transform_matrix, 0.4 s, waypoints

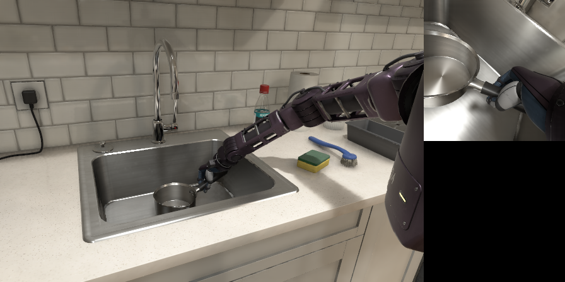R 552 -419 47, 7 17 -98, 85 -53 -4, 3, tips 13 31 103, 17 46 104, 3 47 104, -11 44 102, -24 53 92. Camera 238 386 581, 31 -87 -38, -93 -35 3
matrix: 0.530 0.845 0.069 0.552 0.828 -0.533 0.174 -0.419 0.184 -0.035 -0.982 0.047; gripper: 0.003; thumb: 0.013 0.031 0.103; index: 0.017 0.046 0.104; middle: 0.003 0.047 0.104; ring: -0.011 0.044 0.102; little: -0.024 0.053 0.092

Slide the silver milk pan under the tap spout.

matrix: 0.520 0.851 0.067 0.560 0.834 -0.523 0.176 -0.425 0.185 -0.036 -0.982 0.046; gripper: 0.000; thumb: 0.014 0.039 0.101; index: 0.017 0.041 0.103; middle: 0.003 0.046 0.104; little: -0.022 0.052 0.092
